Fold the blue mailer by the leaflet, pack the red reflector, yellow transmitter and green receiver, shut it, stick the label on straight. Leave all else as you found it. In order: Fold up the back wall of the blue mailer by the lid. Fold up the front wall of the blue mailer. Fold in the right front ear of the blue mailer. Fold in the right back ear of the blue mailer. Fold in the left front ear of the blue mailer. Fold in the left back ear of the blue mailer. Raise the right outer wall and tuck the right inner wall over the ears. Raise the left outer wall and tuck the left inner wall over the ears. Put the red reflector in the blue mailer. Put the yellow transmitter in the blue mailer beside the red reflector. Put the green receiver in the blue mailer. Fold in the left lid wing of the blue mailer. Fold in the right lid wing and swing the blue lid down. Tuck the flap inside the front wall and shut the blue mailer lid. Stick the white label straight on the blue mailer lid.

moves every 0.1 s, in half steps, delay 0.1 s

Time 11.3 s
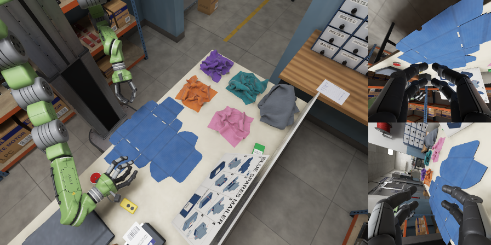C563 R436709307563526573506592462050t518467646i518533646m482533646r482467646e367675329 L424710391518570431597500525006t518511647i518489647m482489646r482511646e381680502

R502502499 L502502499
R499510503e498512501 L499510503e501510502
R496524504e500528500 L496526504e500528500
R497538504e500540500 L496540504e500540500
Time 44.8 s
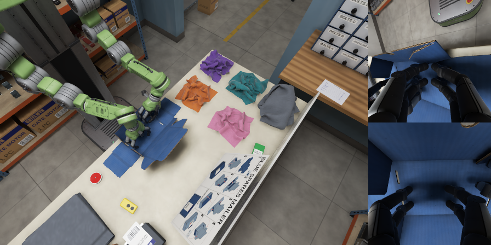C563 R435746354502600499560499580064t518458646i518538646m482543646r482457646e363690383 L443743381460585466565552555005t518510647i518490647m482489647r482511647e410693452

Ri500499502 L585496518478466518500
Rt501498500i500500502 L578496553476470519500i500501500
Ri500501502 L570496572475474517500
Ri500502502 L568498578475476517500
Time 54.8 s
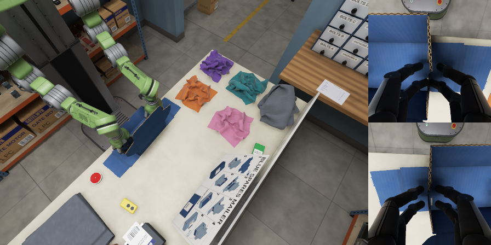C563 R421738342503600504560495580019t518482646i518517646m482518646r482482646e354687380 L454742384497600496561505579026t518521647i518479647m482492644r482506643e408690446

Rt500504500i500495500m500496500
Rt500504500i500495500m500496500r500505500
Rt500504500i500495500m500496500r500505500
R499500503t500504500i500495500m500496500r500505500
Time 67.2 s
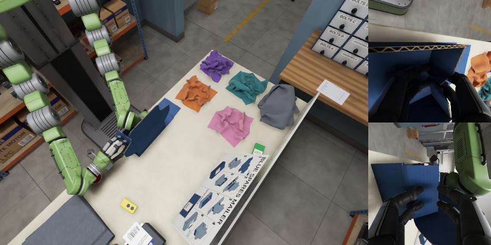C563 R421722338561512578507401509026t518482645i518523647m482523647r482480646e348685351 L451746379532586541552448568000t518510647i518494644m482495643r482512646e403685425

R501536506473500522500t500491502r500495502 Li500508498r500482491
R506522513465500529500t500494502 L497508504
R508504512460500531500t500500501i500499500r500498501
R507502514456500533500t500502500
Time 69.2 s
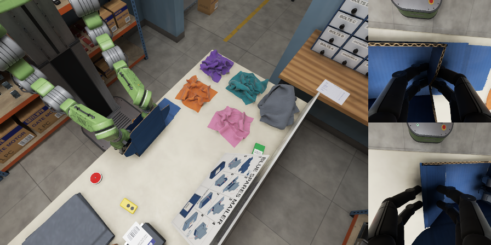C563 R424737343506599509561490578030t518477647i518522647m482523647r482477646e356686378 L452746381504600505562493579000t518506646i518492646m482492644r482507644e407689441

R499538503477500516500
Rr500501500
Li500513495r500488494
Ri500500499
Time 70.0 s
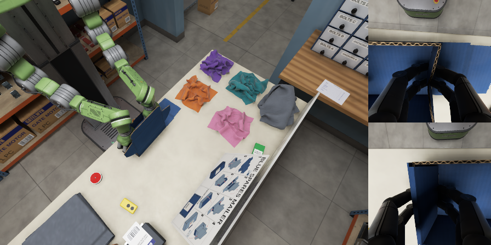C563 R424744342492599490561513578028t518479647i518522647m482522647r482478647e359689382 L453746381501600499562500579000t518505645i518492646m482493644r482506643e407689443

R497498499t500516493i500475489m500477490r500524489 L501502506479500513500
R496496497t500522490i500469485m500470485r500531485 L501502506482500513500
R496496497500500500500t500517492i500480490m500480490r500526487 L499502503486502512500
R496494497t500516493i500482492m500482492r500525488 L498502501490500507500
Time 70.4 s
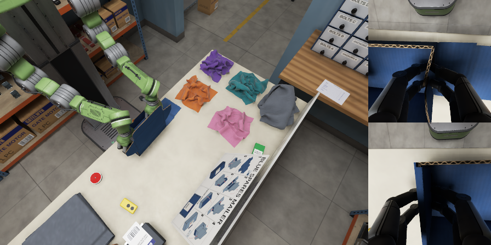C563 R423744342492599489561514578004t518488644i518508642m482508642r482488643e359689382 L453746382493599485561516578000t518505645i518492646m482493644r482506643e407692449

R496494497
R495496498 Li500529483m500526485r500476486
R495498498i500480491
hold
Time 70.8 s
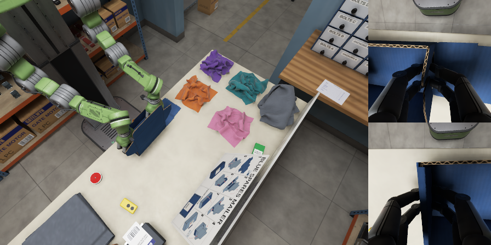C563 R423744341492599489561514578004t518489644i518509643m482509643r482490644e359689382 L453746381490598481561521577000t518505645i518492646m482493644r482506643e407692450

R499498498498500501500
R500502500489500510500
R500506504479500517500
R501508506474500520500
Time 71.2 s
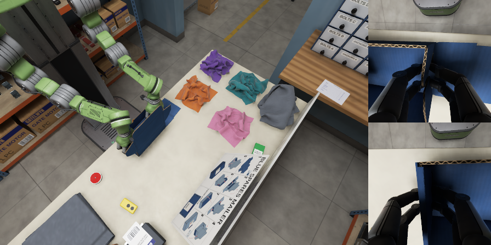C563 R423744341489598486561518578004t518489644i518509643m482509643r482490644e360689382 L453746381490598481561521577000t518505645i518492646m482493644r482506643e407692450

R503508505476500519500
R502504504485500510500t500516491i500482491r500526485
Rt500517490m500483492 Lt501481489m500526484r500477487
hold
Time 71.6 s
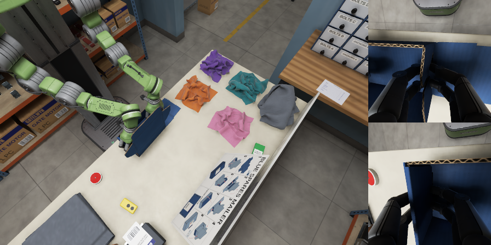C563 R423745341477593471558537573004t518487645i518508643m482508642r482488645e364689385 L453746381490598481561521577000t518504645i518492646m482493644r482506643e407692450

Rt500518490i500483492
Rt500514493i500487495m500488495r500521489
R498502501502500499500t500505498i500495498m500496498r500508497
R499502498506500495500t500499500i500501500m500501500r500499500 Li500530482m500527483
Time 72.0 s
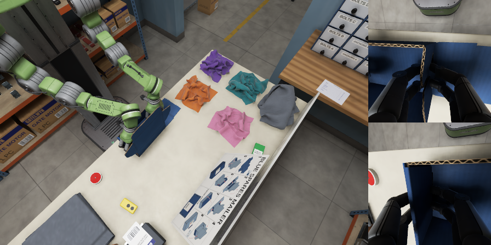C563 R423745341478593471558536573004t518487645i518508642m482508642r482488645e364689385 L453746381490598481561521577000t518505645i518492646m482493644r482506643e407692450

R499500498513498491500t500499500r500499500
R496496497518498487500t500498500i500502501m500502501r500499500
R496494496521500483500t500498500i500503501m500503501r500499500
R496490496524500481500t500495500i500507501m500507501r500494500 Lt500481489r500478488
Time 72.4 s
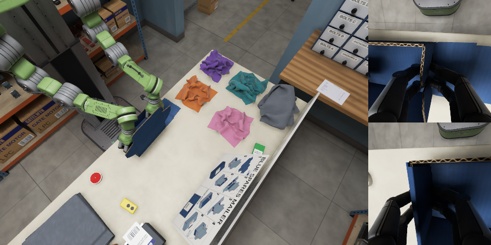C563 R423745341485597480559525577008t518485646i518509643m482509642r482485646e362689383 L453745381490598481561521577000t518505645i518492646m482493644r482506643e407692450

R496482496526500480500t500495500i500511502m500510502r500493500
R496470497522500482500t500495501i500512503m500512503
R496446497512500489500i500511503m500511503
R497426499505500497500i500508502m500508502
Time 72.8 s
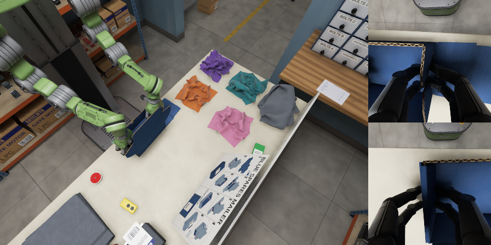C563 R423742341499600498561503579025t518480646i518520645m482520645r482479646e357688380 L453745381490598481561521577000t518505645i518492646m482493644r482506643e407692450

R495430498
R492444497i500501500m500501500
R495470498t500501500m500499500
R497490499t500504499i500492498m500492498r500506499
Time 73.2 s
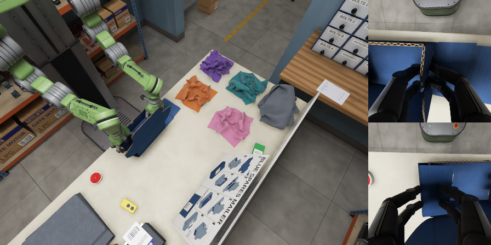C563 R422727340500600500561500579034t518478647i518528647m482528647r482478646e357681379 L453745381490598481561521577000t518505645i518492646m482493644r482506643e407692450

Rt500508497i500487496m500487496r500510497 Li500531481m500528482r500479489
Rt500498500i500496500m500497500r500499501
Rt500496501
Rr500493502
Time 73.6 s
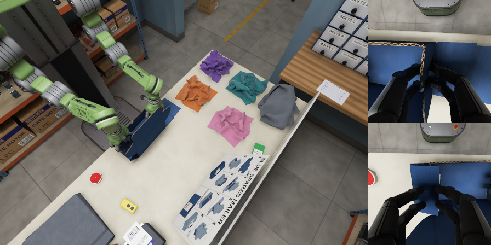C563 R422726340500600500561500579020t518483645i518519645m482518645r482484645e357680379 L453745381490598481561521577000t518505645i518492646m482493644r482506643e407692450

hold
hold
R497496499506500495500t500499500i500501500e496504493 L496502497513500495500
R495494494514500488500e490506485 L496502496526500489500
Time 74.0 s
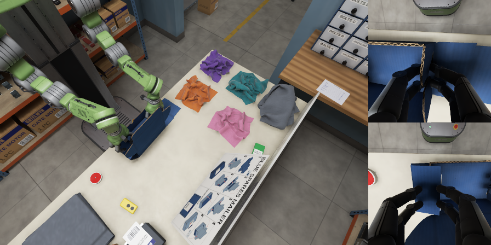C563 R422726340500600500561500579028t518478646i518522647m482522646r482478647e357680379 L453745381490598481561521577000t518505645i518492646m482493644r482506643e407692450

R482496478528500479500i500501500 L493502495529500486500t500482490
R470500463538500469500 L493502495529500481500
R464508455545500464500 L493504495529500478500
R465516457546500463500 L492504493529500477500
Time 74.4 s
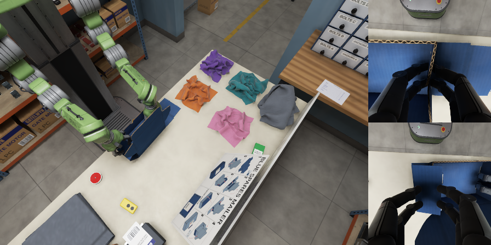C563 R419726336515597519559476577030t518477646i518523647m482522647r482477647e352681373 L453745381500600501562499579000t518505645i518493646m482494644r482507644e407689443

R470522463546500463500 L493506495529500477500
R478528473545500464500 L494508496529500478500
R487530488542500468500 L492508497531500478500t501479488i500528483m500525484r500476487
R502528504536500473500 L492508497530500476500
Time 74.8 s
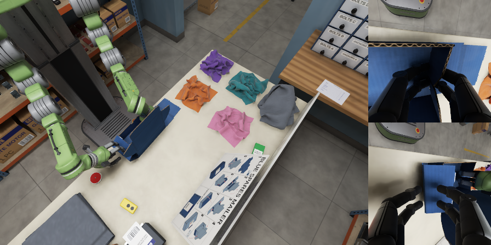C563 R413730329539577551547436561030t518477646i518523647m482523647r482477647e346682361 L452746380517596522559472576000t518507646i518494645m482495643r482509645e405686434

R517520525522500482500 L492510497527500478500i500527484m500524484r500473485
R527508540 L493510499522500482500
R528496542496500502500 L496508504515500490500i500525486m500523485r500471483
R523484533490500507500 L496506506505500497500
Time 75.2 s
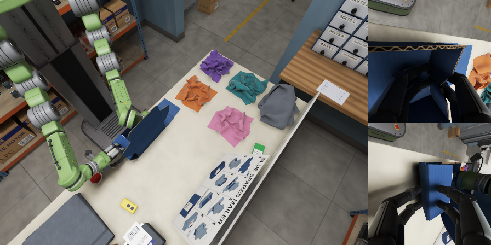C563 R417734333548560563537420548030t518477646i518523647m482523647r482477647e346685358 L451746379531587540553450569000t518509647i518495644m482496643r482511646e403684426

R522482531486500512500 L499506507494502505500
R522484531482500513500 L500504509487502509500
R515488521487500509500 L499502507492500506500
hold
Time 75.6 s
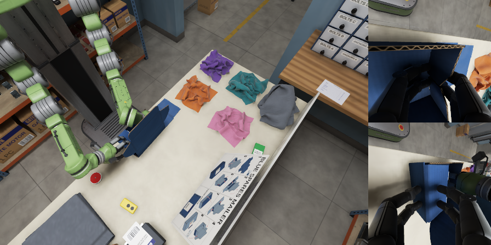C563 R421732339543570556543429556031t518476647i518523647m482523647r482476647e347685365 L451746379528590535555456571000t518508647i518495644m482496643r482511646e403685428

L499506503
Rr500502499 Li500524487r500471482
Rt501502500r500503499
Rt500501500r500502500
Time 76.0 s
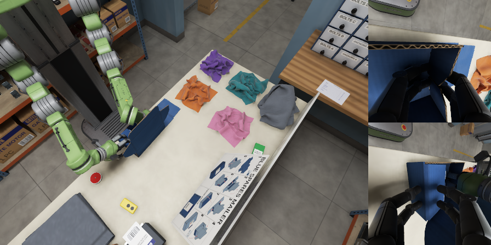C563 R422731340542572555544431557030t518476647i518523647m482523647r482476647e347685366 L451746379526590534555457571000t518508647i518495644m482496643r482510646e404685428

Rr500501500
R502498504
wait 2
R505502511479500517500 L501502506488500508500t501477486i500523488m500522486r500470481
R510504515459500534500 L504500509476500519500
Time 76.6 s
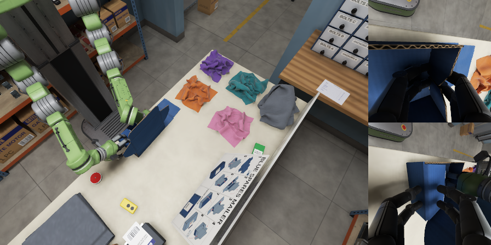C563 R422731340541574554545432558030t518477647i518523647m482523647r482477647e347685366 L451746379526591533555458572000t518508647i518495644m482496643r482510646e404685428

R511508517450500539500 L506500513471500523500
R508514516450500539500 L505498511471502523500
R507522514448500539500 L504500509473502522500i500525487r500473484
R508528512446500540500 L504500507474500520500
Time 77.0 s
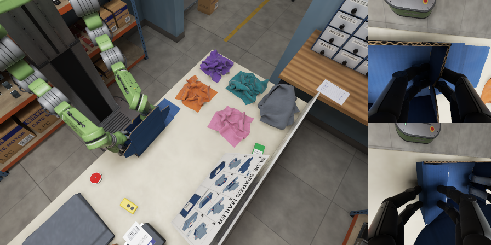C563 R423734342517596522559472576030t518477647i518523647m482523647r482477646e352684374 L452746380510599513561484578000t518506646i518494645m482495643r482508644e406687437

R507542510453500535500 L502500504482500513500
R504552507463500528500
R500536504479500515500r500502500
R499514503t501501500
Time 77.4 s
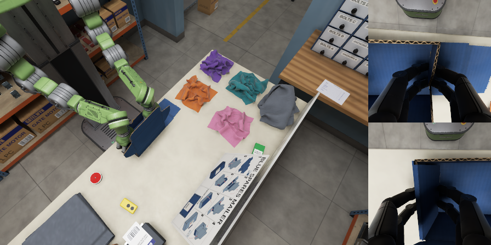C563 R424743343493599492560511579031t518476647i518523647m482523647r482476647e359687381 L453746381502600503562497579000t518506645i518493646m482495643r482508644e407688442

hold
Rr500503500
Lt500479488i500527485m500523486
Rm500497500r500502500 L499502503498500501500t500477487i500529483m500526484r500471483
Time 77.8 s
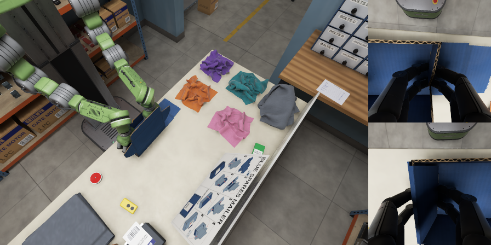C563 R424744342493599490560512579031t519476647i518523647m482523647r482476647e359688382 L453746381502600503561496579000t518506645i518493646m482495643r482508644e407688442

R498504501498500501500t499501500m500495500r500501500 L499502503492500506500t500476485i500531481m500527482r500470481
R498506501497500504500i500499500m500499500r500503500 L500502504486500512500i500532480m500528481r500469480
R497502499t499512496i500484495m500487495r500517494 L501502506482500513500
R496498497t500522491i500471487m500474488r500531486 L501502506480500514500
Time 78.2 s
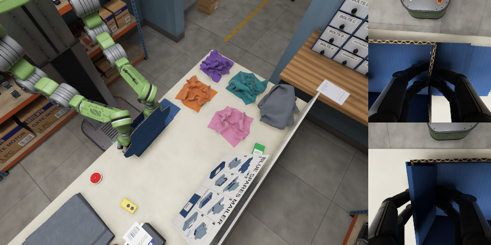C563 R424744342491599489560514579030t518477647i518522647m482520647r482477647e359688382 L453746381497600496561505579000t518505645i518493646m482495643r482507644e407688444

R496496497t500527487i500464481m500465481r500538479 L500502504483500515500
R496494497t500519491i500476487m500476487r500530484e501506497 L499502503486500512500e507500505
R496494497i500480490m500480490r500526486 L499502503490500507500
R496494497t500515493 L498502501
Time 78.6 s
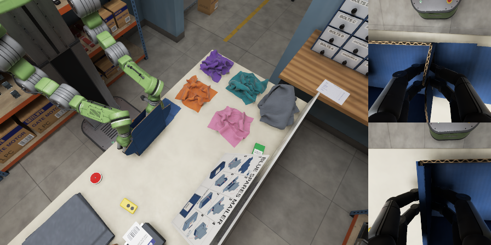C563 R423744341491599489560514579003t518489643i518508641m482508641r482489643e359688382 L453746381488598485560519577000t518505645i518493646m482494643r482507643e409689448

R496494497m500480489
R495496498i500479489m500479489 Li500533479m500529480r500470482
hold
R497498499
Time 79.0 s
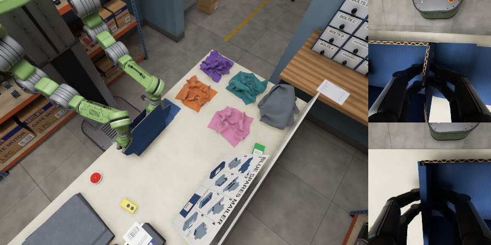C563 R423743341491599489560514579003t518489643i518509642m482508642r482489643e359688382 L453746381487598484560521577000t518505645i518493646m482494643r482507643e409689448

hold
hold
R499504503488500508500
R500508504479500515500
R503510505474500520500
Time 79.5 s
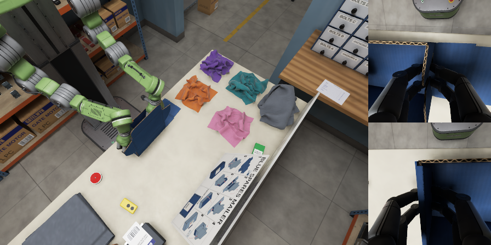C563 R423744341487598484560521577003t518489643i518508642m482508642r482489643e360688382 L453746381487598484560521577000t518505645i518493646m482494643r482507643e409689448

R503510505474500520500
R502508504477500516500t501516491i499481490m499481490r499527484 Lt501477486i500534478m500530479r500471482
R500506504480498514500
R499504503t500518489i499482491m499482491r499529482
